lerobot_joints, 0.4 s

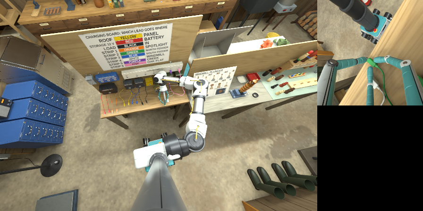R joints 86 35 -105 88 115 -94 52, 456 -184 27, -58 1 -81, 81 -3 -58, 20, tips 0 -16 200, 14 9 199, -14 8 199. Torso joints 428. Base. Camera 40 -21 1048, 36 -9 -93, -24 -97 0
{"j1.pos": 86.1, "j2.pos": 35.1, "j3.pos": -104.7, "j4.pos": 88.1, "j5.pos": 115.2, "j6.pos": -94.1, "j7.pos": 52.5, "grip.pos": 11, "thumb_x.pos": 0.0, "thumb_y.pos": -16.2, "thumb_z.pos": 199.6, "index_x.pos": 14.1, "index_y.pos": 8.6, "index_z.pos": 199.2, "middle_x.pos": -13.9, "middle_y.pos": 8.4, "middle_z.pos": 199.2, "t1.pos": 428.1, "forward.pos": 0.0, "left.pos": 0.0, "turn_left.pos": 0.0}

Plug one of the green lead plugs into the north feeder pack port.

{"j1.pos": 85.7, "j2.pos": 34.0, "j3.pos": -106.2, "j4.pos": 87.0, "j5.pos": 114.7, "j6.pos": -93.2, "j7.pos": 50.3, "grip.pos": 11, "thumb_x.pos": 0.0, "thumb_y.pos": -16.6, "thumb_z.pos": 199.6, "index_x.pos": 13.9, "index_y.pos": 8.7, "index_z.pos": 199.2, "middle_x.pos": -13.9, "middle_y.pos": 8.3, "middle_z.pos": 199.3, "t1.pos": 427.8, "forward.pos": 0.0, "left.pos": 0.1, "turn_left.pos": 0.0}
